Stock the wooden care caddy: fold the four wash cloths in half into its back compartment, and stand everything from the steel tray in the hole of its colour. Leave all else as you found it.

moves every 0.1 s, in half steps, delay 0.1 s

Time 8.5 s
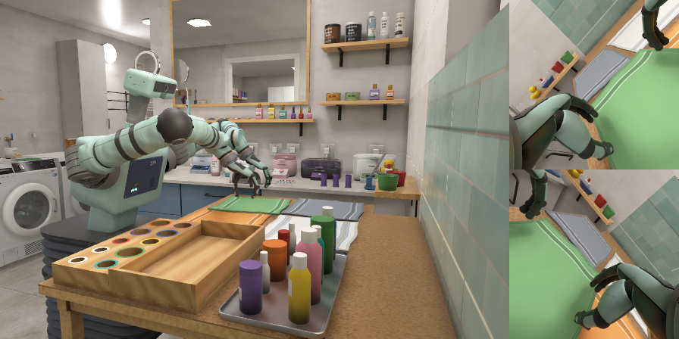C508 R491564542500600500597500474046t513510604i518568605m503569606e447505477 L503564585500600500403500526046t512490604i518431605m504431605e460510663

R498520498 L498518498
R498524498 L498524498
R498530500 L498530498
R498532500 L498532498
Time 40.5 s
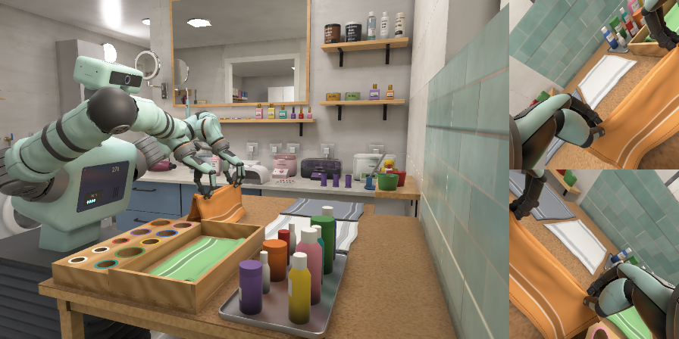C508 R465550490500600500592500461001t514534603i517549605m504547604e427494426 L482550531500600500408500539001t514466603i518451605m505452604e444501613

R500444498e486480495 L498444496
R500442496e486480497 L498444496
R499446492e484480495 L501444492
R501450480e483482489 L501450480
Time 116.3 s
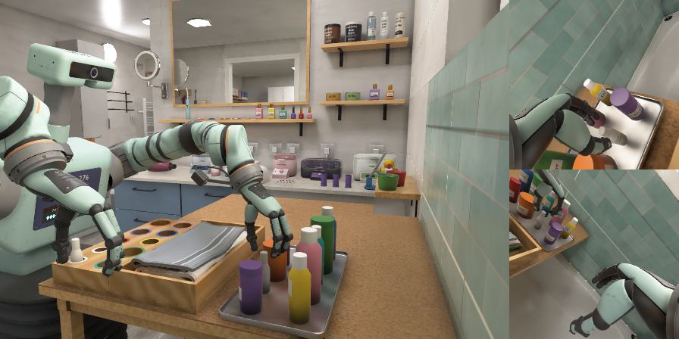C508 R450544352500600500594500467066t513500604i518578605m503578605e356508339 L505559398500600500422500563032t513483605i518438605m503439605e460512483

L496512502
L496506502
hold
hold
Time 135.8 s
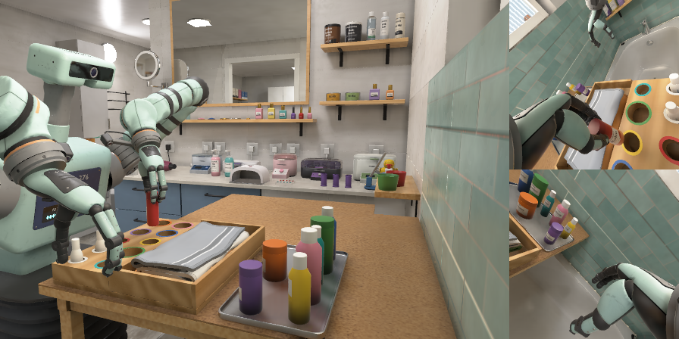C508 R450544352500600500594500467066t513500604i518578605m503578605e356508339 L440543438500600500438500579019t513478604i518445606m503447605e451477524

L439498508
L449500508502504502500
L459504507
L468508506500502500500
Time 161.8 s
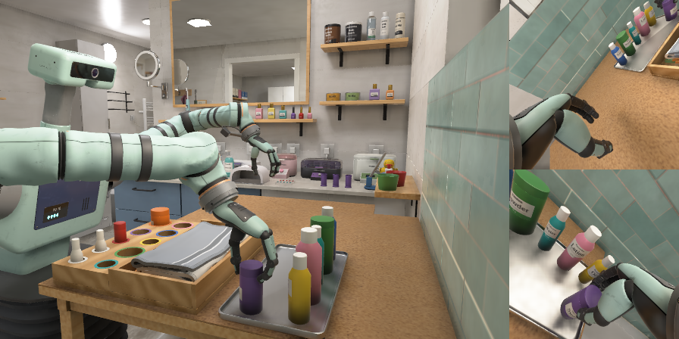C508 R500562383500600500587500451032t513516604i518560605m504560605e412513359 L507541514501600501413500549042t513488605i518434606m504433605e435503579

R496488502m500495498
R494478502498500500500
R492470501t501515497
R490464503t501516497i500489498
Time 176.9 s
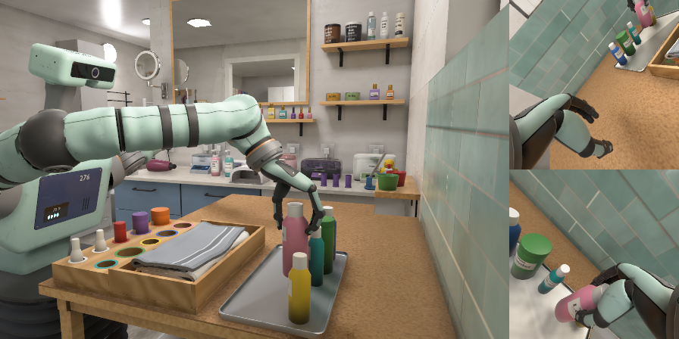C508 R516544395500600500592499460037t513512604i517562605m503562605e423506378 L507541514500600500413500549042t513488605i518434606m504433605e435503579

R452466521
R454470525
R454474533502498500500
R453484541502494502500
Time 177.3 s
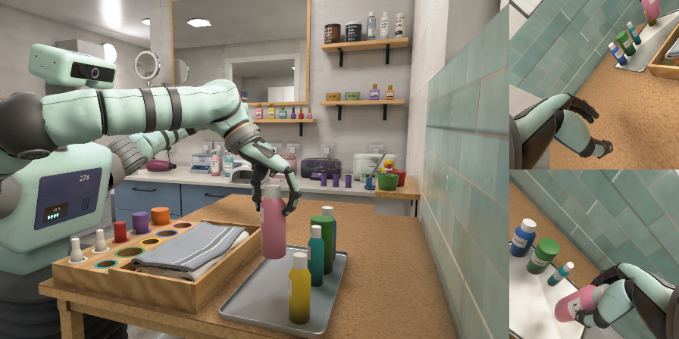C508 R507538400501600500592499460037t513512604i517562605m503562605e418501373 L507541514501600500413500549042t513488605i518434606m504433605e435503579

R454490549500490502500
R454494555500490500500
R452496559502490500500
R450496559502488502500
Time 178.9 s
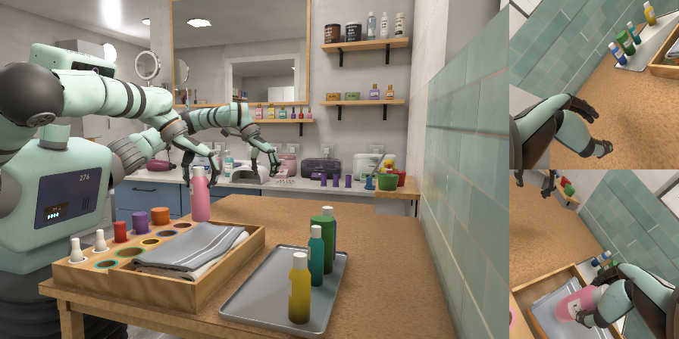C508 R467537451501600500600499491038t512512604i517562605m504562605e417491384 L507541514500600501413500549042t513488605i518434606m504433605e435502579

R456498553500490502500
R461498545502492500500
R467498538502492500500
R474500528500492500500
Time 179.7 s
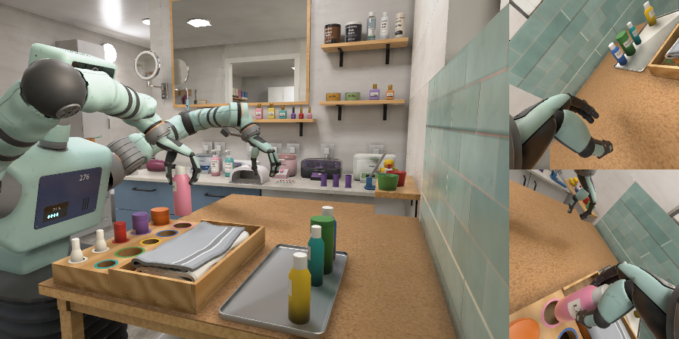C508 R454540468500600500600500501038t512512604i517562605m504562605e421490393 L507541514501600501413500549042t513488605i518434606m504433605e436502579

R494520504
R496514500
R498508498
hold
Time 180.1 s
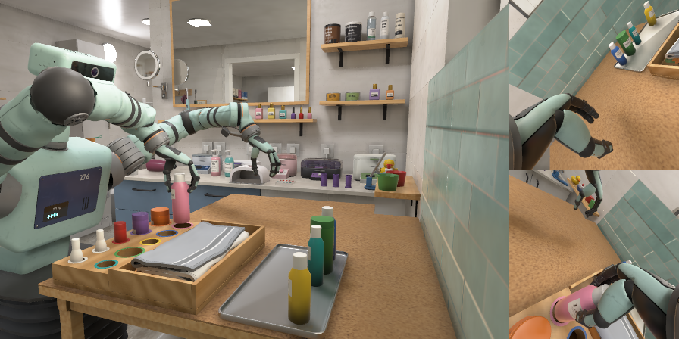C508 R453545469500600500600500501038t512512604i517562605m504562605e422492394 L507541514501600501413500549042t513488605i518434606m504433605e436502579

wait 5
R498496498
Rt502519497i500489498
hold
hold
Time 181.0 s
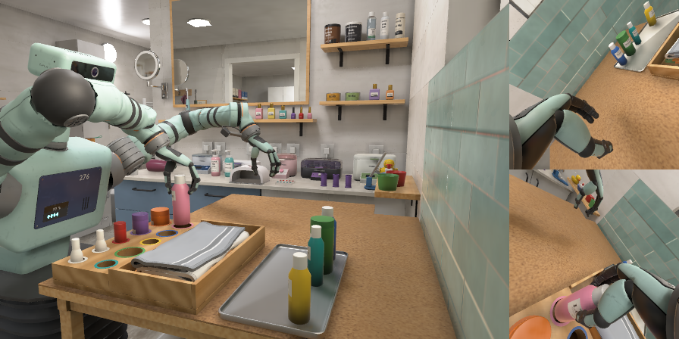C508 R453545469500600500600500501038t512512604i518562605m504562605e422492394 L507541514501600500413500549042t513488605i518434606m504433605e435502579

R500498502498500500500
R502500502496500502500
R500500502
R498502500
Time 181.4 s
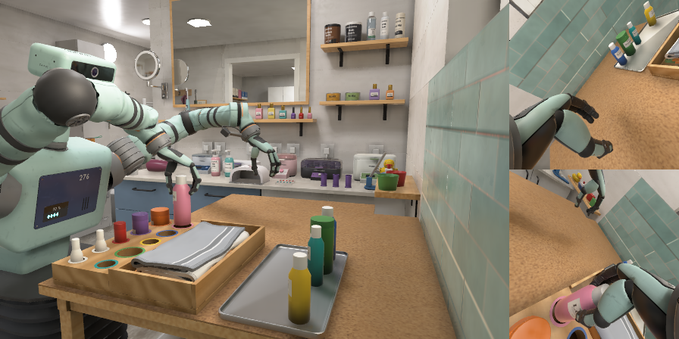C508 R454546469499600498600501501037t512512604i518562605m504562605e423492395 L507541514501600500413500549042t513488605i518434606m504433605e435502579

R496504498
R496504498
R496504500
R498506500
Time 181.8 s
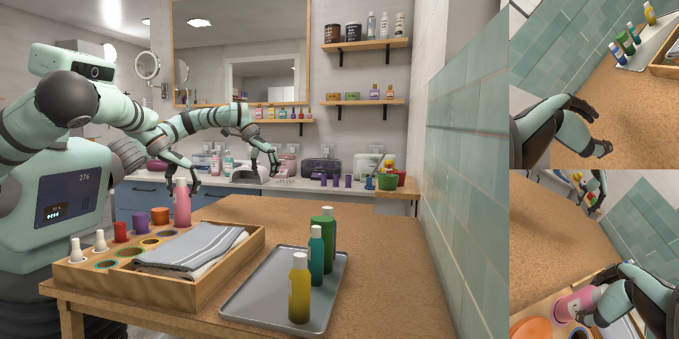C508 R454548469499600498600501501037t512512604i518562605m504562605e423493395 L507541514501600501413500549042t513488605i518434606m504433605e436502579

R498510500
R496512498
R496512498
R498512498
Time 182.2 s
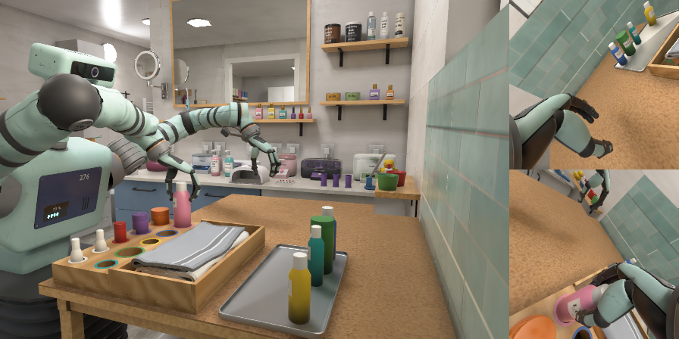C508 R454551469499600498600501501037t512512604i518562605m504562605e424494396 L507541514501600500413500549042t513488605i518434606m504433605e435502579

R498510500
R496508500
R496508498t503519497m500492498
R498506498
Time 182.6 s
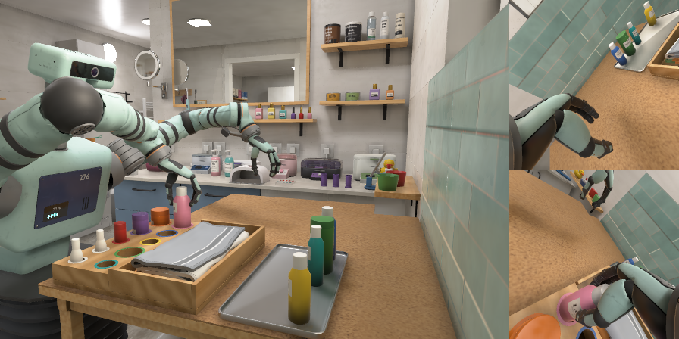C508 R454554469499600498600501501037t513512604i518562605m504562605e425496396 L507541514501600500413500549042t513488605i518434606m504433605e435502579

R498502500
R498500500
hold
R496498498
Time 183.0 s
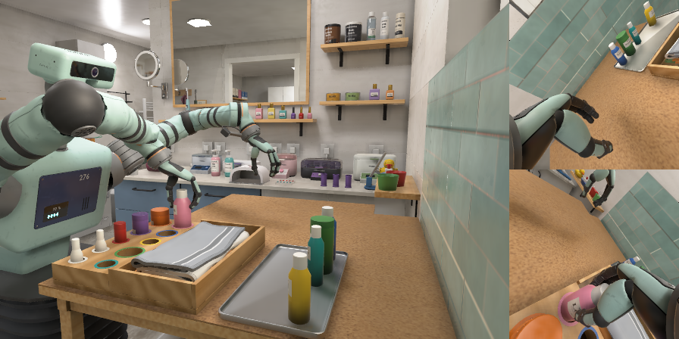C508 R454555469499600498600501501037t514512605i518562605m503562605e425496396 L507541514501600500413500549042t513488605i518434606m504433605e435502579

hold
Rt500519497
Rt500515497i499491498m500495498
Rt500505500i500497500m500498500
Rt500499500i500501500m500501500
Rt500499500i500501500m500501500
Rt500499500i500502500m500502500
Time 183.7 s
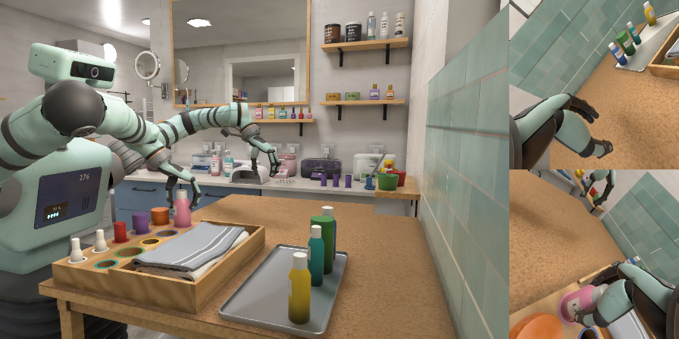C508 R454555469499600498600501501042t514510605i518564605m503564605e425496396 L507541514501600500413500549042t513488605i518434606m504433605e435502579

Rt500498500i500502500m500502500
Rt500495500i500507500m500507500
Rt500491500i500511500m500511500
Rt499494500
hold
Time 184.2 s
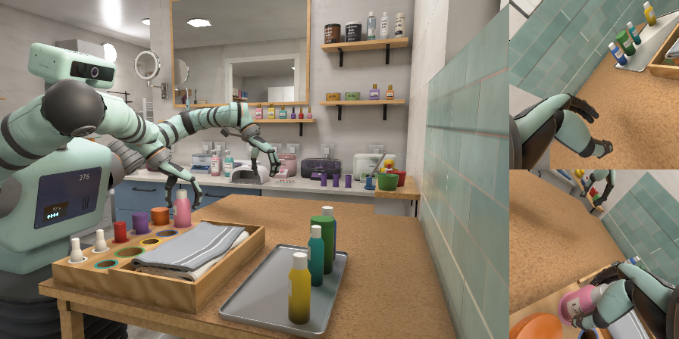C508 R454555469499600498600501501058t514503605i518574606m503573605e425496396 L507541514501600500413500549042t513488605i518434606m504433605e436502579

hold
hold
R498488500t500501500
R498476500
R496466498
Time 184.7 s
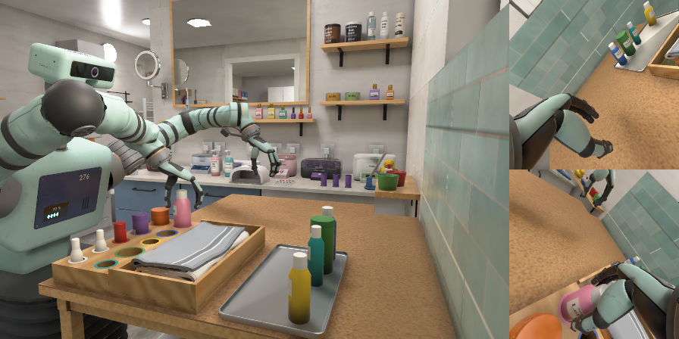C508 R454553469499600498600501501060t513503605i518575606m503575605e424495396 L507541514501600501413500549042t513488605i518434606m504433605e436502579

R496460498
R498456500
R498454498
R501456490
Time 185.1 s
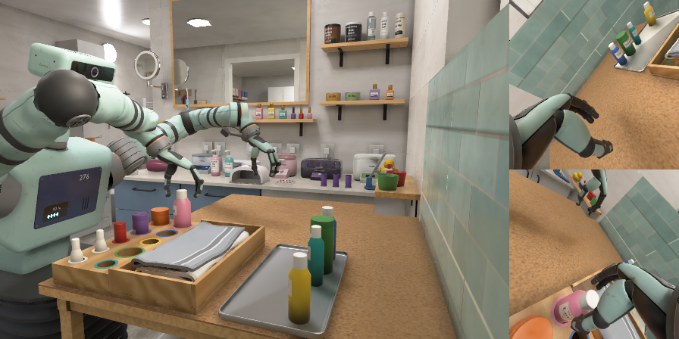C508 R454545469499600498600501501060t513503605i518575606m503575605e422490395 L507541514501600500413500549042t513488605i518434606m504433605e435502579

R505462482t500502500i500498500m500497500
R512476471500504500500t500501500i500499500m500499500
R519492457500510500500t500508500i500495500m500497500
R526500444500514500500t500503500i500497500
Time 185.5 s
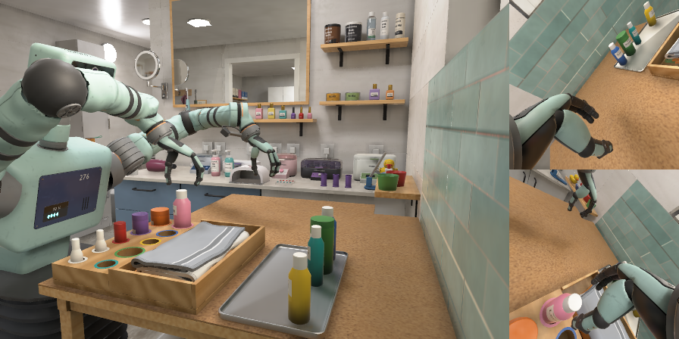C508 R456539464499600498600501499057t513504605i518574606m503574605e419489390 L507541514501600500413500549042t513488605i518434606m504433605e436502579

R531502434500514498500t500505500i500496500m500497500e495518460
R535504426500514498500t499499500i499500500m500499500
R538506423500514500500i500501500
R538504423498516500500i500501500
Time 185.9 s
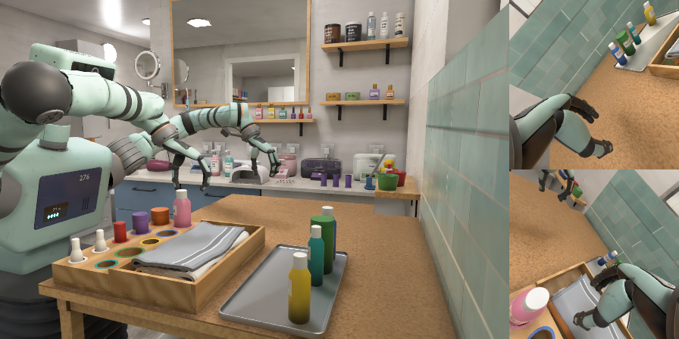C508 R464540449499600499599501488050t513508605i518571606m503571605e416492380 L507541514501600500413500549042t513488605i518434606m504433605e436503579

R536504422498516498500
R536504422500516498500
R538504421500516500500
R538504421500516498500
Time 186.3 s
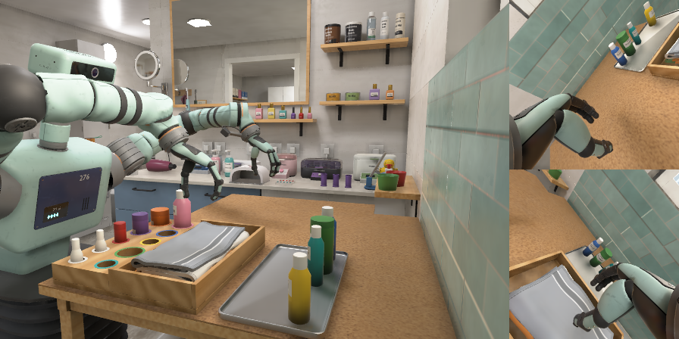C508 R473542432499600499597501476052t512507605i518571606m503572605e413495372 L507541514501600500413500549042t513488605i518434606m504433605e435503579

R538506423500516498500
R538504423500516498500
R538504421498516498500
R536504420498516500500
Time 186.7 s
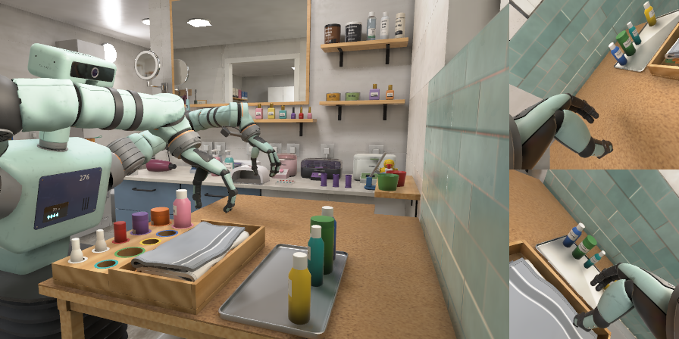C508 R482544415499600500593500464052t512507605i518571606m503572605e410498366 L507541514501600500413500549042t513488605i518434606m504433605e435503579

R536504422500516500500
R538506423500516498500
R538504425500514498500
R533502430500514498500
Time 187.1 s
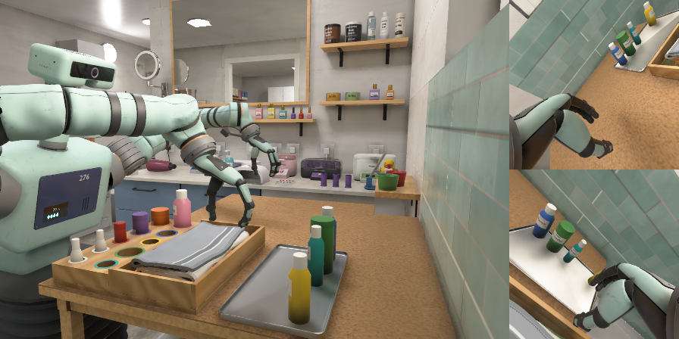C508 R491545398499600500589501453052t512507605i518571606m503572605e410501363 L507541514501600500413500549042t513488605i518434606m504433605e435503579

R531504436498514498500
R532502448498512498500
R533500458500508498500
R536500469
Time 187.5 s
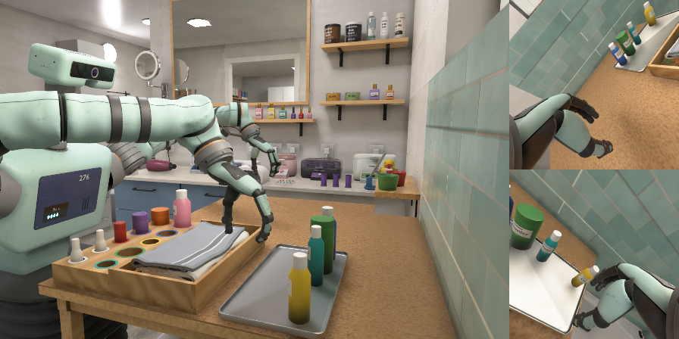C508 R499546385499600500584501445052t512507605i518571606m503572605e412504364 L507541514501600501413500549042t513488605i518434606m504433605e435503579

R542500475
R546498479
R547498483
R545498485
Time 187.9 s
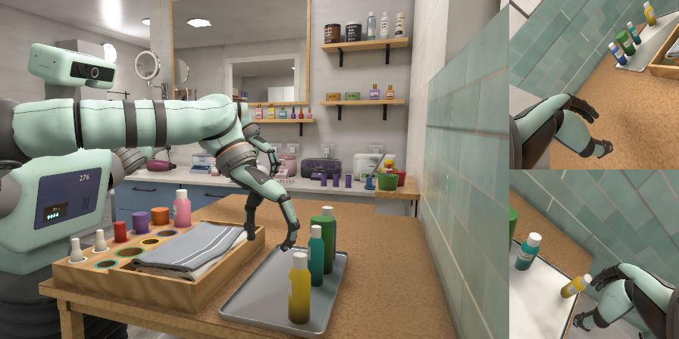C508 R509547379499600500583501445052t512507605i518571606m503572605e419507370 L507541514501600501413500549042t513488605i518434606m504433605e435503579

R541500487
R529508492
R516516495
R506522496
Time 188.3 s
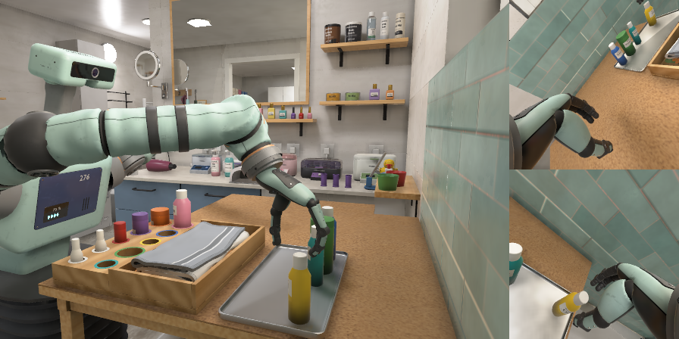C508 R517549376499600500583501445052t512507605i518571606m503572605e424511377 L507541514501600501413500549042t513488605i518434606m504433605e435503579

R500526498
R496528500
R496528500
R496526500
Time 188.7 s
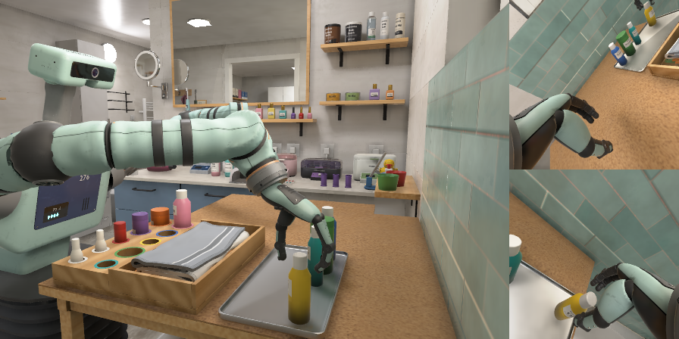C508 R518555376500600500583500445052t512507605i518571606m503572605e424514376 L507541514501600500413500549042t513488605i518434606m504433605e435503579

R496526500
R496520500
R496512500
R496504500
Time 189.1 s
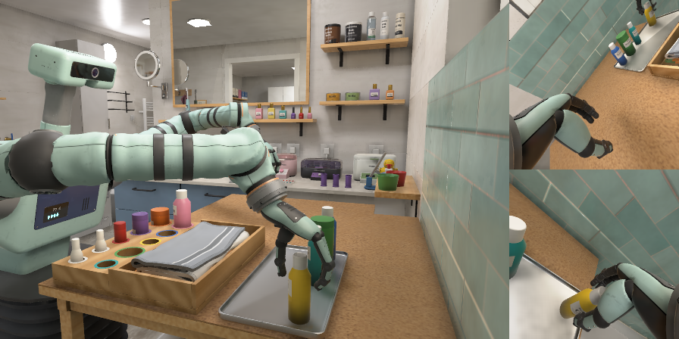C508 R518561376500600500583500445052t512507605i518571606m503572605e424517375 L507541514501600500413500549042t513488605i518434606m504433605e435503579

hold
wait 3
Rt500504500i500496500m500495500
hold
Ri500495500m500495500
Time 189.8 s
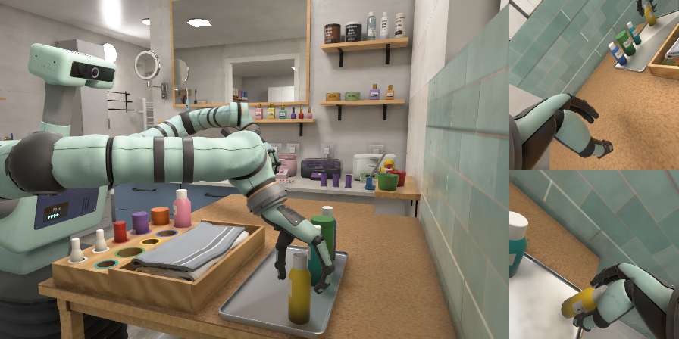C508 R518561376500600500583500445049t512509605i518570606m503569605e424517375 L507541514501600500413500549042t513488605i518434606m504433605e435503579

Rt500504500i500495500m500495500
Rt500504500i500495500m500495500
Rt500504500i500495500m500495500
Rt500504500i500494500m500495500
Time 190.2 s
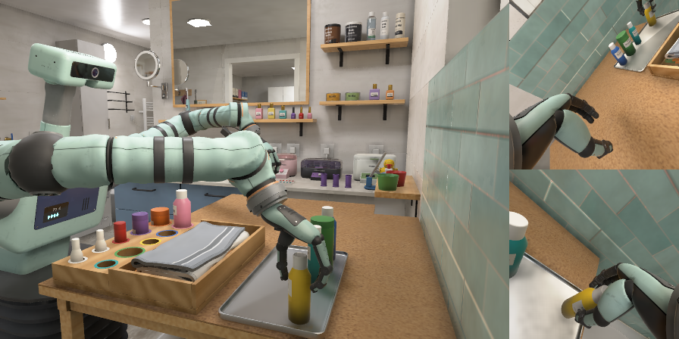C508 R518561376500600500583500445038t513513605i518564606m503563605e424517375 L507541514501600500413500549042t513488605i518434606m504433605e435503579

Rt500505500i500494500m500495500
Rt500505500i500494500m500495500
Rt500501500m500495500
R496498500i500499500m500494500
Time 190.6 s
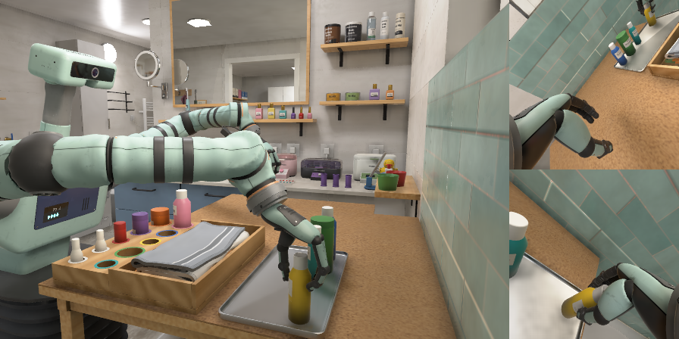C508 R518561376500600500583500445030t513516605i518559606m503558606e424517375 L507541514501600500413500549042t513488605i518434606m504433605e435503579

Rt500507499i500496499m500499499
Rt501514497i500492498m500499499
Rt501519496i500490497m500497498
Rt501517496
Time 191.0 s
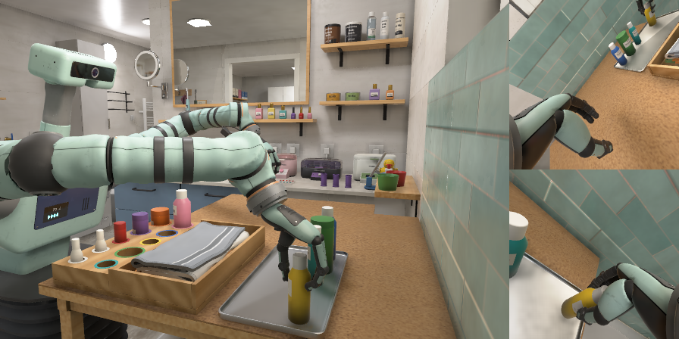C508 R518561376500600500583500445028t513517605i518557606m503557605e424517375 L507541514501600501413500549042t513488605i518434606m504433605e435503579

Ri499489497m501495498
hold
hold
R494488500
R492478499
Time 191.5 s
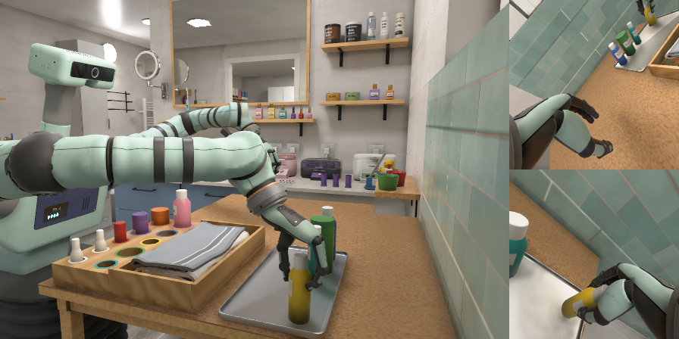C508 R518561376500600500583500445027t512517605i518557606m504557605e424516375 L507541514501600501413500549042t513488605i518434606m504433605e435503579

R490470501
R486466503
R481466507t502517496i499488497m500494498
R477466508t502518496e491488491
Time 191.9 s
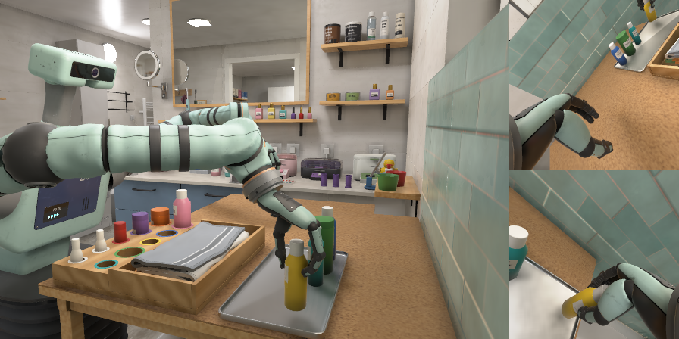C508 R516554377500600500583500445027t512517605i518557606m504557605e422512374 L507541514501600500413500549042t513488605i518434606m504433605e435503579

R469466512e485486485
R461464515e479480480
R457462517
R455464519
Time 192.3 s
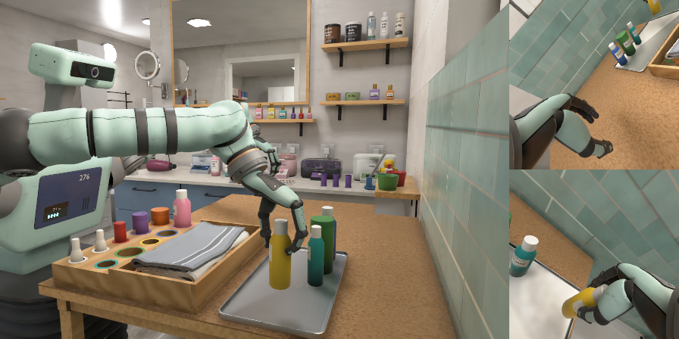C508 R509547380500600500583499445027t513518605i518557606m503557605e417507369 L507541514500600501413500549042t513488605i518434606m504433605e435503579

R454466523
R452472527
R450480532500498500500
R449488538500494500500
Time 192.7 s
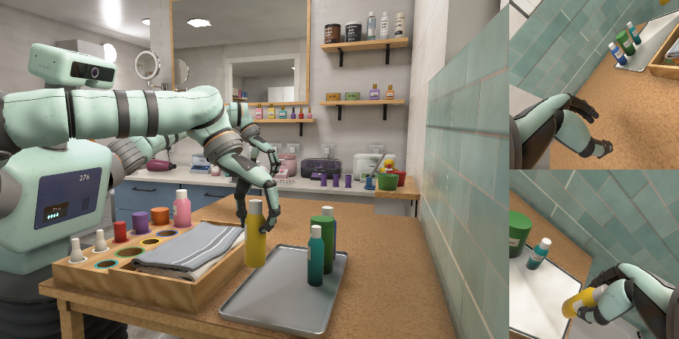C508 R499542387501600499584499445027t513518605i518557606m503557605e411502365 L507541514500600500413500549042t513488605i518434606m504433605e435503579

R445494544500494502500
R442498548502494502500
R442498550502492502500
R440498550500492502500
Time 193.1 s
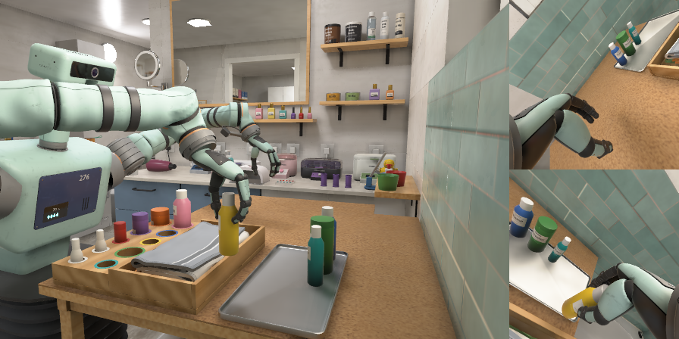C508 R487542397501600499587499450027t513518605i518557606m503557605e407498362 L507541514500600500413500549042t513488605i518434606m504433605e435503579

R440498552500494502500
R440498552502494502500
R442498550502492502500
R442498550500492500500
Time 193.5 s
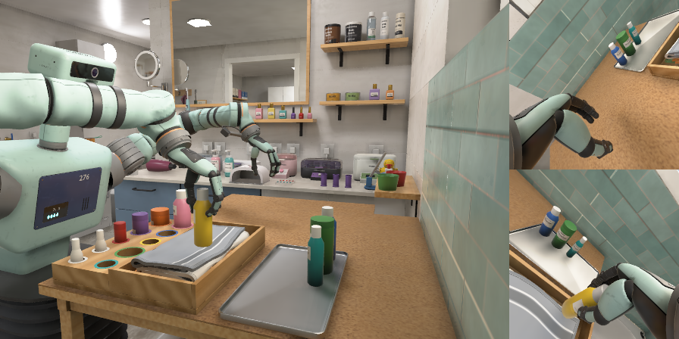C508 R474542408501600500589499455027t513518605i518557606m503557605e404495362 L507541514500600500413500549042t513488605i518434606m504433605e435503579

R442498550500494500500
R442498550502494502500
R440498552502492502500
R440498552500492502500
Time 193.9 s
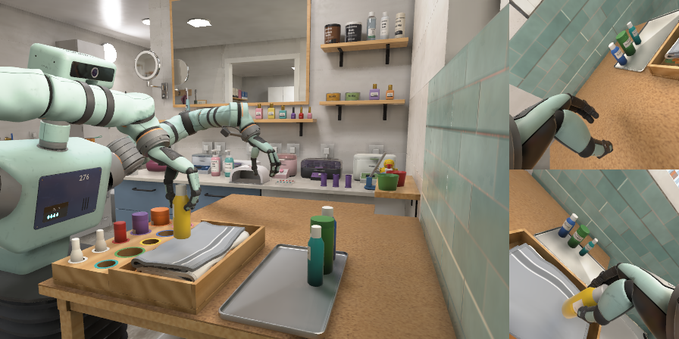C508 R462542420501600500591499459027t513518605i518557606m503557605e404492363 L507541514501600501413500549042t513488605i518434606m504433605e435503579

R442498550500494502500
R444498548502494502500
R449498544502494502500e513496515
R455498539500494500500
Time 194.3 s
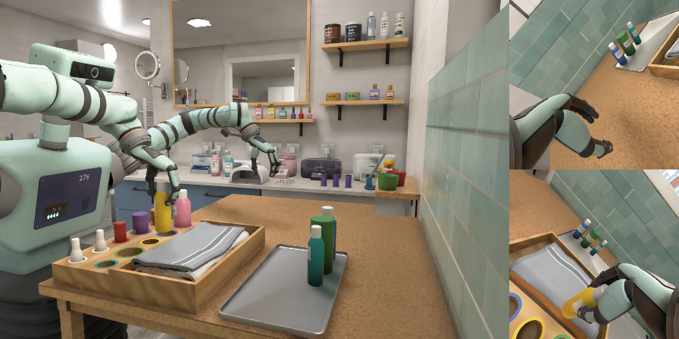C508 R450542430500600500593499464027t513518605i518557606m503557605e405489368 L507541514501600500413500549042t513488605i518434606m504433605e435503579

R464502531500494500500
R470504524500494502500
R475510518
R481516515
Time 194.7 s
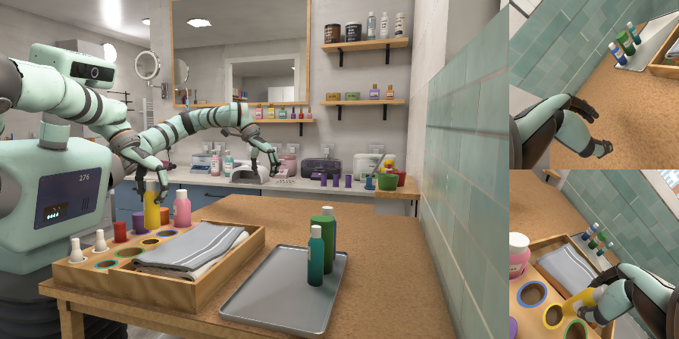C508 R444544436500600499594500467027t513518605i518557606m503557605e408488372 L507541514501600500413500549042t513488605i518434606m504433605e436503579

R487522509
R492522503
R494518502502500500500
R496512500
